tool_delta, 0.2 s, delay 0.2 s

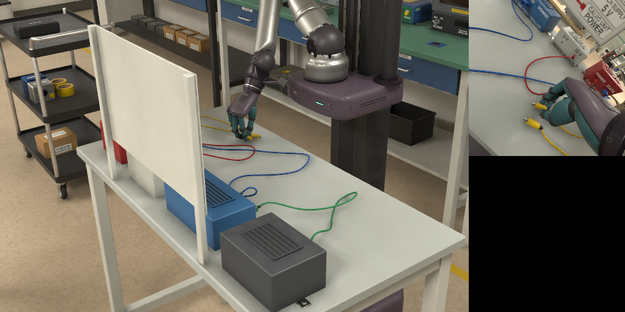R -1 804 1757, 0 100 0, -67 0 -74, 6, tips 14 35 124, 24 56 126, 6 56 125, -10 40 61, -21 40 56. Base. Camera 825, -2 45 89, 100 5 0

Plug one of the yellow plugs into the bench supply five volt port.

R511527442504510539494t503520493i498489496m499492496r500501496l500501497 B500500500
